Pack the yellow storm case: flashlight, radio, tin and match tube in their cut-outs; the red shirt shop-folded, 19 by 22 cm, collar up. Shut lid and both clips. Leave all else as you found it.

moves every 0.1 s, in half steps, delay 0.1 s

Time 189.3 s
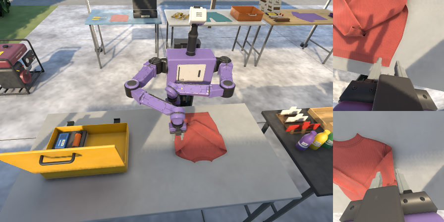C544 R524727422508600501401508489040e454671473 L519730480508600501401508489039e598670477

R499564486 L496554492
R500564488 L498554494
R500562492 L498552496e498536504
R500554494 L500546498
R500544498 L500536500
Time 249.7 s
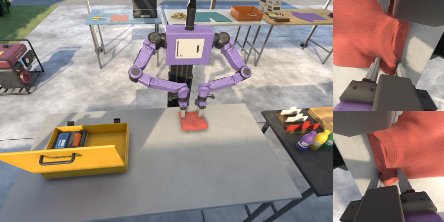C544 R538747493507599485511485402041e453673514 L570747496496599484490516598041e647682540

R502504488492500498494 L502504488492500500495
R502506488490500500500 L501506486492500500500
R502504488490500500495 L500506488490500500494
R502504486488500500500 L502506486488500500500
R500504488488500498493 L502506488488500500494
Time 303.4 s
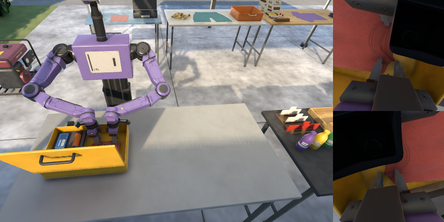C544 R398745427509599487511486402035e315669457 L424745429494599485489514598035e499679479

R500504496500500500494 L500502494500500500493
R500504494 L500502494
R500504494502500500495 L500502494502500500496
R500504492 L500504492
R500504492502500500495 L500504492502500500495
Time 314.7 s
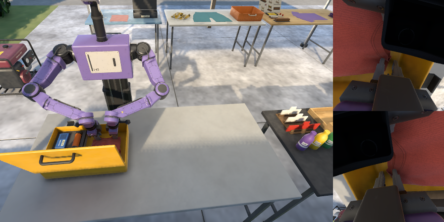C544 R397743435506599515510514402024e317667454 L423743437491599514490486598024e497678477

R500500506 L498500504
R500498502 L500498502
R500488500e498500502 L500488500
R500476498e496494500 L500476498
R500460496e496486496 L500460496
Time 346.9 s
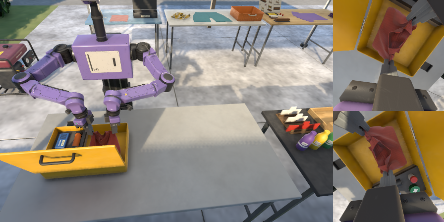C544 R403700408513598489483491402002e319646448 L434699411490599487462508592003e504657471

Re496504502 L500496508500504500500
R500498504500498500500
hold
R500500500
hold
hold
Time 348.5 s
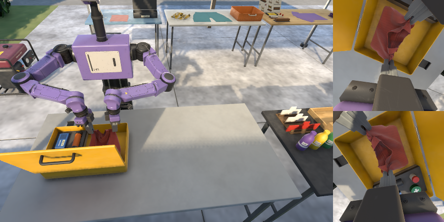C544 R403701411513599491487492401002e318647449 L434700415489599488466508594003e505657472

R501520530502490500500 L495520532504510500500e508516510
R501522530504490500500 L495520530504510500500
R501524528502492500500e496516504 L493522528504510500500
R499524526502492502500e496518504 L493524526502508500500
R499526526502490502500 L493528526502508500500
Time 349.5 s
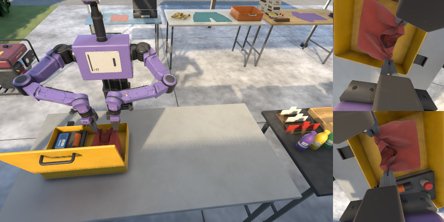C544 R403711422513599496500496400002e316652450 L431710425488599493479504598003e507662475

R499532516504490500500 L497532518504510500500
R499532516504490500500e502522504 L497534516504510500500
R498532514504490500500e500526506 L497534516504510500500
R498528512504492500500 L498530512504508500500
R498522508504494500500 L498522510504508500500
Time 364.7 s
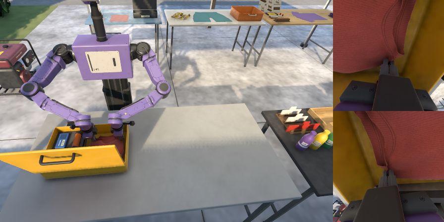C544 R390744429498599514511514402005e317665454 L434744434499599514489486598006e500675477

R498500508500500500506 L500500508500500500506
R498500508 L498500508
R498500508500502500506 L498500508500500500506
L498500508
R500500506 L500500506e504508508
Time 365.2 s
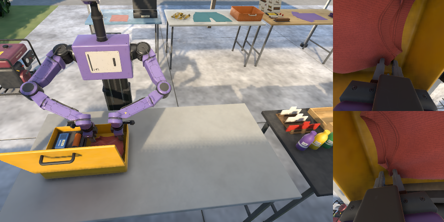C544 R389744431499599514510514401024e316665454 L433744436499599514489486598024e500675477

Le502508506
R500500504 L500498502
R500490502 L500488500
R500478500 L500476500
R500460496 L502460498
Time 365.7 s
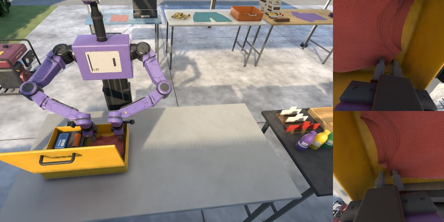C544 R389743432499599514510514401024e315665454 L433743437499599514489486598024e501676478

R500448494 L502450494
R502442490e496476494 L502444490e506476490
R502440486e498476494 L501442484e502476488
R503442482e500478494 L501440482e500476488
R503442478 L501442478500500502500
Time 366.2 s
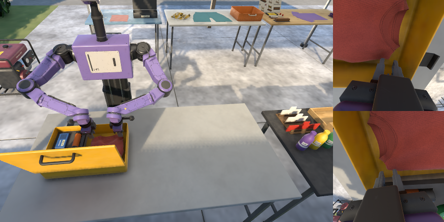C544 R390732430499599514510514401024e314660453 L434732435499599514489486598024e502671476

R505448472498500498500 L501446472496500502500
R507450464494500496500 L499450464492500504500
R509454460492500494500 L500452458490500504500
R510454456490500492500 L500454456490500506500
R508454456490500492500e500488498 L500454456490500506500e498486492
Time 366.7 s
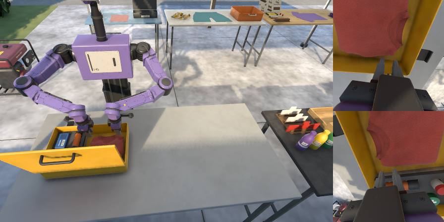C544 R391721423501599511510511401024e314655451 L434721428497599510489490599024e502666473

R510454456490500492500 L500456456490500506500e496490494
R510454456490500494500 L500454456490500506500
R509456458490500494500 L500456456490500506500
R507462462492500494500 L499460462490498504500
R507468470494500494500 L501470470492498504500
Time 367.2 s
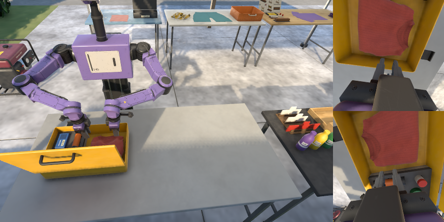C544 R393713415506600504510504401024e315651451 L434713419493600503490496599024e501662471

R505480482496500496500 L501480482
hold
hold
hold
hold
R502510498498500500505 L496510498498500500505
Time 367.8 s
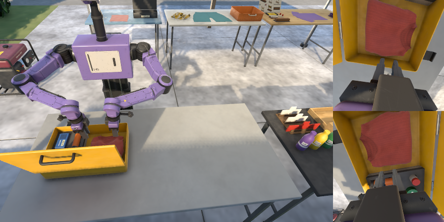C544 R393709411509600502511501401024e315650450 L434709415492600500489499599024e501660471

R504520496496500502515 L494520496496500498515
R508534494494500502500e508522500 L492534492494500498500e490524502
R512544492492500502509e510528500 L490544490492500498510e488530504
R514550491490500500500 L488550488490500498500e488532506
R514552491490500500510 L486552488490500498509e488528506
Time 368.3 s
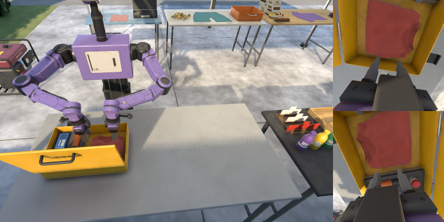C544 R395713410508600499511498401048e316653450 L433713414493600497489502599049e500663471

R512552490490500500500 L488550488490500498500e486526503
R512552490490500502509 L486552490490500498510e486526503
R512552490488500502500 L488552490490500498500e486526505
R512552490488500502503 L488552490490500498500e484524503
R510552494 L492552490492500498500e486524505
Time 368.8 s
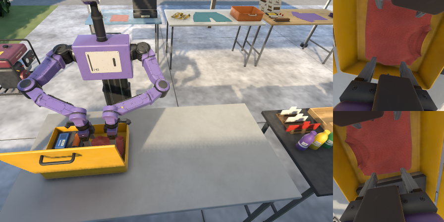C544 R397723408508599492511492401067e319658450 L430723412494599491489509599068e497669472

R508552494494500500500 L492552494494500498500e486524505
R504552496 L496552496
R500552496 L498552498498500500503
R500546500 L500546498
R500536500 L500536498
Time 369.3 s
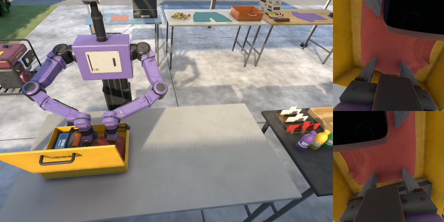C544 R399734407507599487510487401070e322663451 L429734410496599486489513599068e494674473

R500522500 L500522498500500500497
hold
hold
R500500500
hold
hold
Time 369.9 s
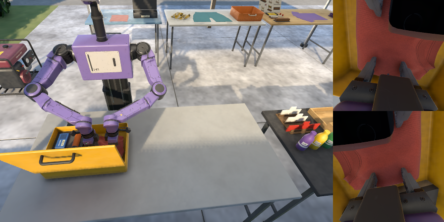C544 R399740407507599487511486402070e323665451 L429740410496599486489513598068e493675473

L500500500500500500503
hold
L500500500500500500497
hold
hold
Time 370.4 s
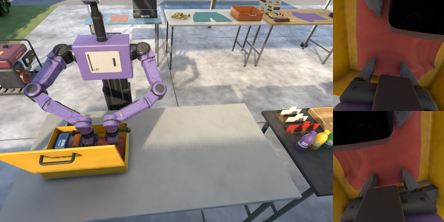C544 R399740407507599487511486402070e323665451 L429740410496599486489513598068e493675473

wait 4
L500500500500500500503
hold
hold
L500500500500500500497
hold
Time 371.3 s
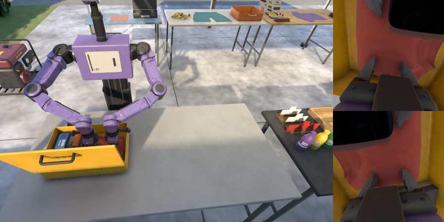C544 R399740407507599487511486402070e323665451 L429740410496599486489513598071e493675473

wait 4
L500502502500500500503
hold
hold
L500500500500500500497
hold
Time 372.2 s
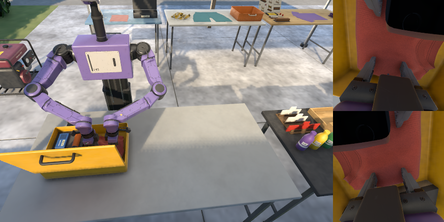C544 R399740407507599487511486401070e323665451 L429740410496599486489514598071e493675473

hold
hold
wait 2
L500500500500500500503
hold
L500500500500500500497
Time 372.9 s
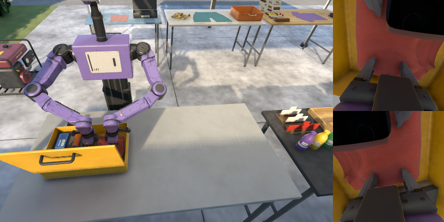C544 R399740407507599487511486402070e323665451 L429740410496599486489514598071e493675473

hold
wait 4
L500500500500500500503
hold
hold
L500500500500500500497
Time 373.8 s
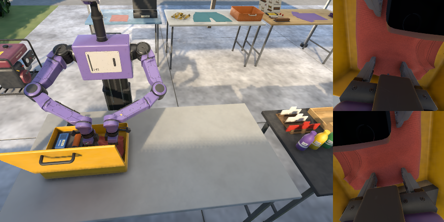C544 R399740407507599487511486402070e323665451 L429740410496599486489514598071e493675473

hold
hold
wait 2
R500506500494500500500 L500504500
R500512500490500498500 L502506500500500500503
R502512500490500498500 L504506500
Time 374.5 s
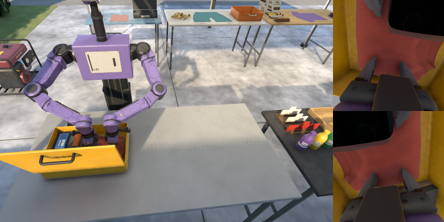C544 R399740407507599487511486402070e323665451 L429740410496599486489514598068e493675473

R506506500 L506502500500500500497
R512502500e508508500 L510500498e506506506
R516502499e514508499 L512500498
R518502499e516508499 L514502499
R518502499 L514502499
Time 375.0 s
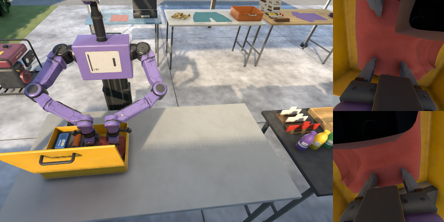C544 R401742407508598482510482402070e323666452 L430741410496599486489514598068e494676474

R518502501 L514502499
R518502499 L514500499
R518502499 L516500499500500500503
R520502499 L516500499
R520502499 L516500499500500500497
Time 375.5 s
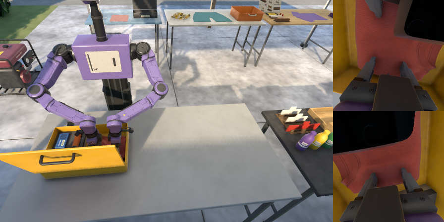C544 R404742406508598482510482402070e326666451 L433741410496599486489514598071e495675475

R518502499 L514500499
R516502499 L512500498
R514502501 L508502500
L506502500
hold
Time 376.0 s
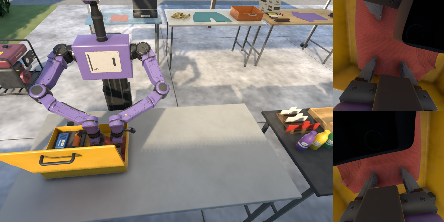C544 R407742406508598482510482402070e329666450 L436741409496599486489514598068e497675475

L502500500500500500503
hold
hold
L500500498500500500497
hold
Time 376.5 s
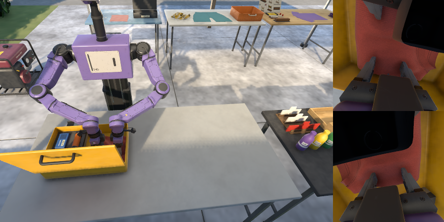C544 R408742406508598482510482402070e329666450 L436741409496599486489514598071e498675475

hold
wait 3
L500502500500500500503
R500500500 L500500500
R500490500 L500490500
R500476498e494494498 L500474500e504496500
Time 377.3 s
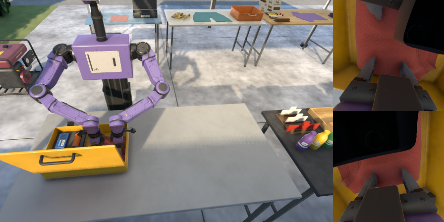C544 R408742406508598482510482402070e329666450 L436741409496599486489514598071e497674475

R500456498e492486496 L500458500500500500497e508490498
R498440498e488478496 L498444502e508484494
R492432498e484472493 L492438508e510478492
R488432496e480470495 L488438514e510478492
R484432493e478470495 L485440519500500502500e510478494
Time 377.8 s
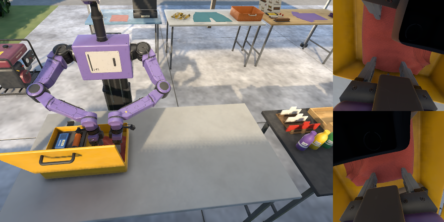C544 R407733406508598482510481402070e327663449 L436732410496599486489514598068e499672475

R482432491 L485438519e510476494
R482432491500500498500 L485438521500500502503e508478494
R480434491 L485438521
R482434491 L487440524
R482432489498500498500 L489440524
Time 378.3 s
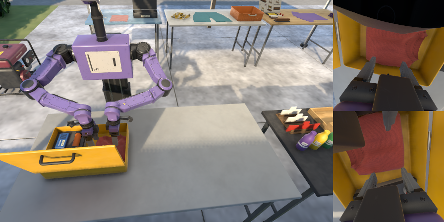C544 R404718405509598482510481402070e322657449 L432719414495599485489514598071e501667474

R482434489e480470501 L491440524502502502500
R482436489e484476501 L493442524
R484444489 L493448522
R488454492500500498500 L495460518500500502500e506484498
R492472494 L498474510e504492500
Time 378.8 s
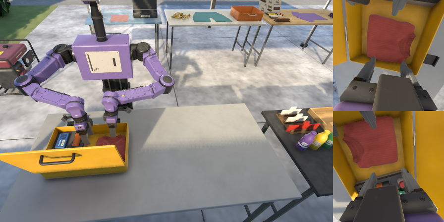C544 R400705402510598481510480403070e319650449 L430707419494599486489514599071e504661472

R496486498
hold
hold
hold
R498486494496500502500 L498500504496500498496
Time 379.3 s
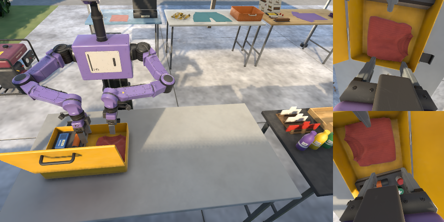C544 R399701402511598481510480403070e318649449 L430704420493599485489514598071e504660472

R497470486492500502503 L498500508492500498489
R495450474488500502500 L496500514486500496500
R493436466486500501500e500476498 L497500518482498495493
R493426462486502501500e504472496 L495502520480498495500
R493422462484502501504e506474496 L497502518478498495493
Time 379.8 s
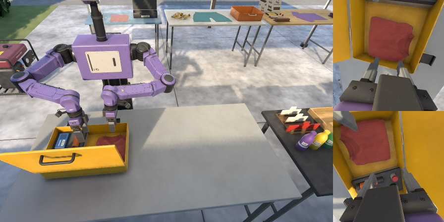C544 R398694398510596476510475404073e318645449 L430704422495598479489520597053e505660473

R493422462484502501500 L495500518478500495500
R493422460484500501500 L495498518478500493493
R491422460484500501500 L495500520478500493500e506510506
R491422460484502501503 L495500520478498495493
R494426456484502501500 L495502520478498495500
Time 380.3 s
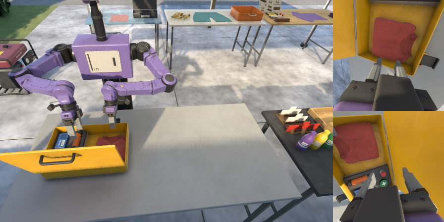C544 R397676389509593464510463408080e319639448 L429704426500593462490538592032e507660475

R496428450484502501500 L497500520478498495491
R498434444486502501500e522480495 L495504520478500493500
R498436440486502501500e528482493 L495508520480500495491
R498440438486502501500e532486491 L493512518480498495500
R500440436484500501500 L495512518478498495494
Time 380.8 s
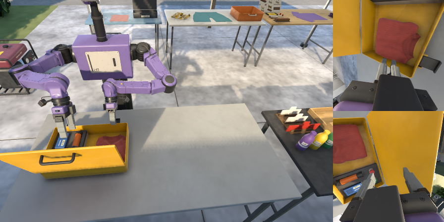C544 R396662378507589454509454412080e323633447 L428705430503585448491552585014e508663476

R500440436484500501500 L495512520478498495500
R500442438484502501500 L495510520478498495495
R500448446486502501500 L495508518482498495500
R500458456488502500500 L496508514486498498500e492518502
R499474472 L498504510490500498500e496516504
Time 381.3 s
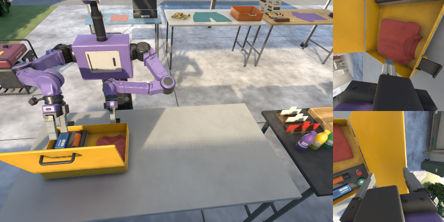C544 R396651366506584446509446417080e330629446 L427707434507577437491564577000e507665476

L498502504
hold
hold
hold
R500502492
R503504482
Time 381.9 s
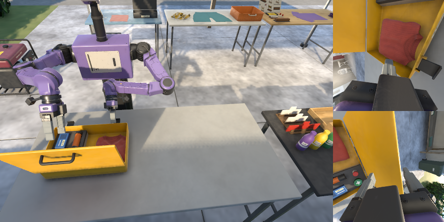C544 R396647362506582443508443418080e332628446 L426707435507574433492567574000e506667477

R503506470
R505506462e534506495
R506506456e544506494
R506508454
R503518462
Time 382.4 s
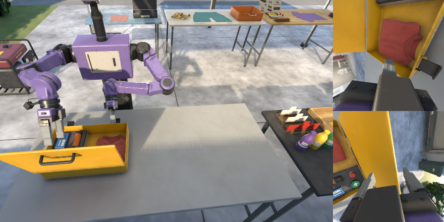C544 R396648357506582444508443418080e337628445 L426707435507574433492567574000e506667477

R503530474
R501540484
R500544488
R500538490
R500530492
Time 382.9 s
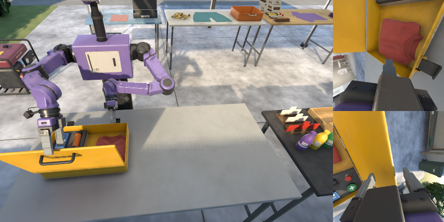C544 R397655350506582443508443418080e342630444 L426707435507574433492567574000e506667477

R502518496
R500510500
hold
hold
hold
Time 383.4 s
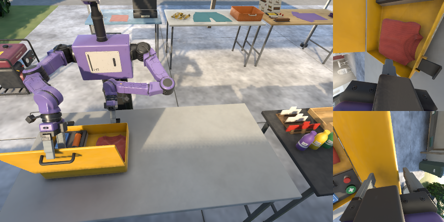C544 R397659349506582443508443418080e342632444 L427707435507574433492567574000e506667477

hold
R502498500500500500492
R502496500
R500494500500500500487
R500492500
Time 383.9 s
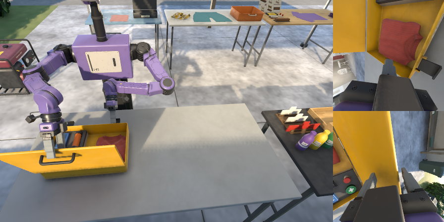C544 R397659349506582443508443418072e342632444 L426707435507574433492567574000e506667477

R500492502500500500497
R500494506
R500498508
R498500510
R498500510500500500495e492508498
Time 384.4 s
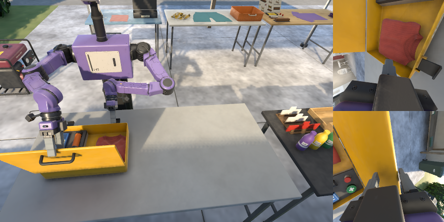C544 R397657350506582443508443418057e341631444 L426707435507574433492567574000e506667477

R498500510
R498502512500500500497
R498504512
R498506510502500500500
R498508508
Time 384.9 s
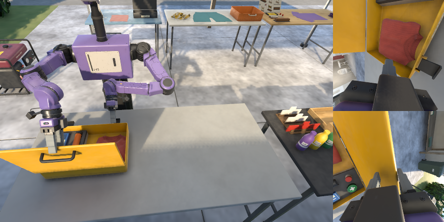C544 R397656352506581442508442419050e339632444 L426707435507574433492567574000e506667477

R498508506502500500497 L500500500
hold
hold
hold
hold
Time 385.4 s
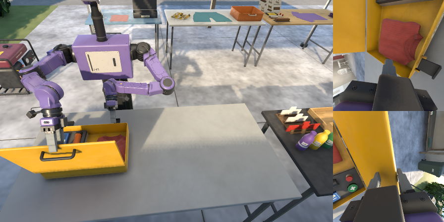C544 R397656353506581442508442419048e337632444 L427707435507574433492567574000e506667477

hold
R498504506
R498504514
R497502524
R497500530
R497500530
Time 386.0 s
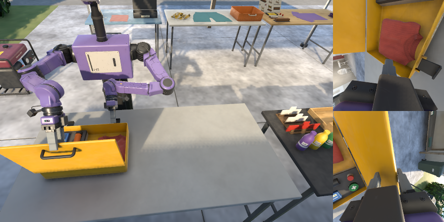C544 R396656355506581442508442419048e336632444 L426707435507574433492567574000e506667477

R497502524
R498502514
hold
hold
R500504502502500500500
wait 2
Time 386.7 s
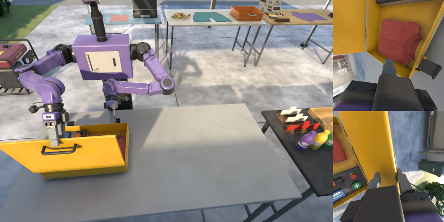C544 R396655359506582443508442419048e332631445 L426707435507574433492567574000e506667477

hold
B499500500
B497500500
B495500500
B493500500
B492500500
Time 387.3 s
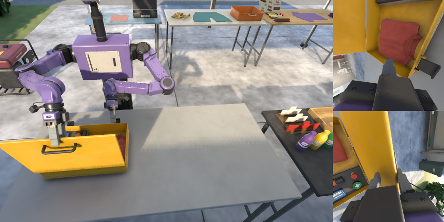C544 R396656360506582443508443419048e332631446 L426707436507574434492567574000e506667478

B491500500
B491500500
B490500500
B489500500
B489500500
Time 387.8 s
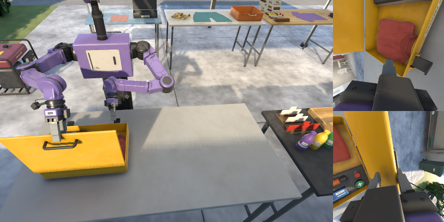C544 R395656365506582443508443419048e331631451 L426707440507574433492567574000e505667482

B489500500
B490500500
B491500500
B492500500
B492500500
